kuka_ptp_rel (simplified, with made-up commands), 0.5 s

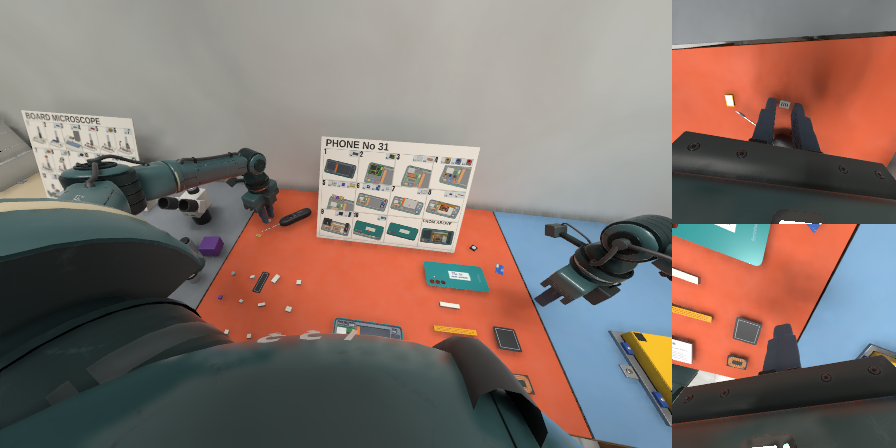R joints 86 47 -102 90 -94 74 -9, 499 -255 94, 1 0 -100, 80 -60 1, 0. L joints 56 65 -73 71 81 -72 -81, 461 491 22, -1 0 -100, 100 5 -1, 20. Torso joints 391. Base. Head 28 47. Camera 99 38 559, 60 32 -73, 47 -88 0

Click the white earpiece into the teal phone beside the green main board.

L: PTP_REL {A1 -0.64, A2 -0.41, A3 -0.12, A4 -0.62, A5 -0.28, A6 1.20, A7 -1.43}
